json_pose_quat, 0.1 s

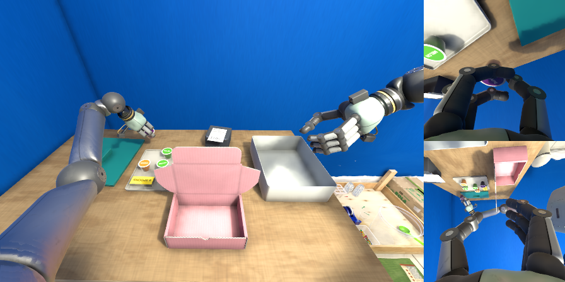R 549 -181 306, -13 81 -57, -99 -17 -1, 42, tips 0 -31 145, 23 29 147, 0 29 147, -23 29 147. L 786 439 102, 50 -13 -86, 47 87 14, 40, tips 0 26 145, 23 18 116, 0 -32 147, -23 18 116. Base. Camera 143 14 557, 80 13 -59, 17 -99 0
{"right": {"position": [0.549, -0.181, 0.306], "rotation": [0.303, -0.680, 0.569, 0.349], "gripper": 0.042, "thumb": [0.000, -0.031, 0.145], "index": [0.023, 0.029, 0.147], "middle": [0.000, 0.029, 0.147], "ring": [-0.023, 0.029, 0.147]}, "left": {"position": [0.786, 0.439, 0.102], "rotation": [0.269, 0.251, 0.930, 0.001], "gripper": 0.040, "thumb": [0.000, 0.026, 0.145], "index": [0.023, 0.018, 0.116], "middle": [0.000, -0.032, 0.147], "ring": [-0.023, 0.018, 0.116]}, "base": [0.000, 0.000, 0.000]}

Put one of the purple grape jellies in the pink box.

{"right": {"index": [0.023, 0.029, 0.146], "middle": [0.000, 0.029, 0.146], "ring": [-0.023, 0.029, 0.146]}, "left": {"position": [0.785, 0.440, 0.101], "rotation": [0.269, 0.251, 0.930, 0.000], "gripper": 0.025, "thumb": [0.000, 0.023, 0.144], "index": [0.023, 0.019, 0.116], "middle": [0.000, -0.028, 0.146], "ring": [-0.023, 0.019, 0.116]}}
